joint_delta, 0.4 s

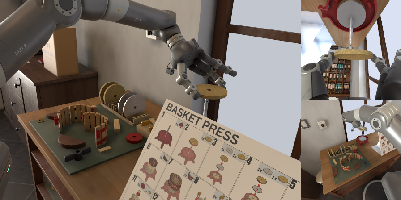R joints -44 51 -19 55 -66 100 -18, 733 218 1034, 33 -69 -65, 90 43 1, 105, tips 0 -58 176, 30 126 155, 0 70 179, -30 126 156. Torso joints 671. Base. Camera 345 -508 1316, 25 89 -38, 97 -26 3

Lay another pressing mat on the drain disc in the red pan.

R496493501527500483521485t500519499i500500500m500475501r500500500 B500500500
